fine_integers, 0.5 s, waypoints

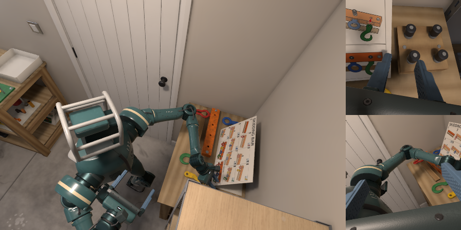R 287 -81 1345, -1 98 -20, 98 -3 -18, 110. L 579 201 959, 71 -3 -71, -5 -100 0, 36. Base. Camera 440 -205 2063, -22 52 -83, 87 48 7
28702,-8055,134496,-14441,-12158,-9748,11000,57924,20138,95903,28825,-652,11954,3610,0,0,0

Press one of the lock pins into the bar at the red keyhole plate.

28696,-8057,134494,-14433,-12158,-9748,11000,59961,17593,95592,28590,-902,12322,3610,-16,-7,0
